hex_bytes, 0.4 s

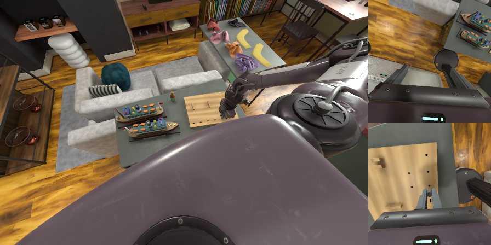R 245 686 368, 0 100 0, 19 0 -98, 11. L -481 239 -10, 0 100 0, 85 0 52, 110. Base. Head -31 65. Camera 739, 0 90 43, 100 0 0

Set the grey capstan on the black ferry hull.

4977FA6FB800800800FFF8047FF801800800800000800800800800800
